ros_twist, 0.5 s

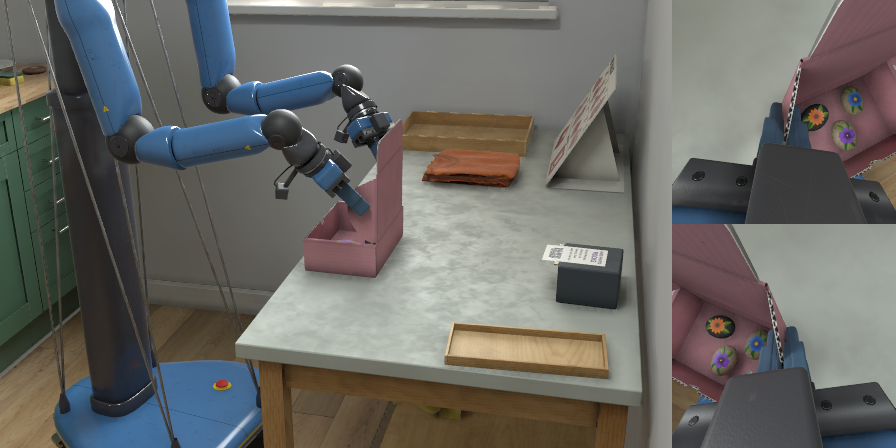R 584 -68 915, 50 43 -75, 64 -76 -1, 7. L 552 177 915, 60 -29 -75, -43 -90 1, 7. Base. Camera 1264 -1583 1530, -41 84 -37, 90 43 -3

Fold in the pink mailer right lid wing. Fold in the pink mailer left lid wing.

right_twist: {linear: {x: -0.024, y: 0.034, z: -0.002}, angular: {x: 0.03, y: -0.08, z: -1.16}}
right_gripper: {position: 0.000}
left_twist: {linear: {x: -0.012, y: -0.039, z: -0.002}, angular: {x: 0.00, y: -0.09, z: 1.17}}
left_gripper: {position: 0.000}
cmd_vel: {linear: {x: 0.000, y: 0.000}, angular: {z: 0.000}}
